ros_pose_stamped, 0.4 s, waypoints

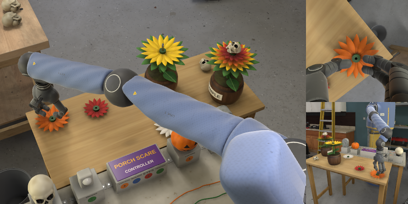R 1047 -396 40, 0 0 -100, 99 17 0, 26, tips 0 -25 159, 15 23 160, -15 23 160. Base. Camera 99 415 1499, 32 -57 -76, -86 -51 2
pose: {position: {x: 1.0467, y: -0.3959, z: 0.0399}, orientation: {x: -0.643, y: -0.766, z: -0.003, w: 0.000}}
gripper: {position: 0.0257}
thumb: {thumb_x: 0.0000, thumb_y: -0.0250, thumb_z: 0.1586}
index: {index_x: 0.0152, index_y: 0.0231, index_z: 0.1603}
middle: {middle_x: -0.0152, middle_y: 0.0234, middle_z: 0.1601}
base: {forward: 0.0000, left: 0.0000, turn_left: 0.000}

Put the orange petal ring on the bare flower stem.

pose: {position: {x: 1.0440, y: -0.3966, z: 0.0057}, orientation: {x: -0.644, y: -0.765, z: -0.003, w: -0.001}}
gripper: {position: 0.0261}
thumb: {thumb_x: 0.0000, thumb_y: -0.0250, thumb_z: 0.1587}
index: {index_x: 0.0152, index_y: 0.0225, index_z: 0.1596}
middle: {middle_x: -0.0152, middle_y: 0.0239, middle_z: 0.1604}
